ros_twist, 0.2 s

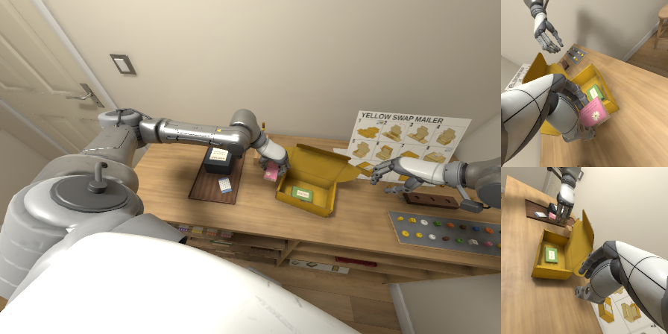R 567 -223 203, 6 13 -99, 42 90 14, 26, tips 15 30 134, 25 72 136, 7 72 136, -11 72 131. L 515 126 139, 12 -2 -99, -17 99 -4, 43, tips 13 -16 134, 25 -75 135, 7 -76 135, -11 -71 132. Base. Head 26 52. Camera 123 33 666, 55 27 -79, 44 -90 0

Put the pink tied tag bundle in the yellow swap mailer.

right_twist: {linear: {x: 0.000, y: -0.002, z: 0.000}, angular: {x: 0.00, y: 0.00, z: 0.00}}
right_gripper: {position: 0.026}
right_thumb: {thumb_x: 0.000, thumb_y: 0.000, thumb_z: 0.000}
right_index: {index_x: 0.000, index_y: 0.000, index_z: 0.000}
right_middle: {middle_x: 0.000, middle_y: 0.000, middle_z: 0.000}
right_ring: {ring_x: 0.000, ring_y: 0.000, ring_z: 0.000}
left_twist: {linear: {x: 0.020, y: -0.230, z: -0.026}, angular: {x: 0.00, y: -0.03, z: -0.03}}
left_gripper: {position: 0.028}
left_thumb: {thumb_x: 0.000, thumb_y: 0.000, thumb_z: 0.000}
left_index: {index_x: 0.000, index_y: 0.000, index_z: 0.000}
left_middle: {middle_x: 0.000, middle_y: 0.000, middle_z: 0.000}
left_ring: {ring_x: 0.000, ring_y: 0.001, ring_z: -0.005}
cmd_vel: {linear: {x: 0.000, y: 0.000}, angular: {z: 0.00}}
head: {pan: 0.00, tilt: 0.00}
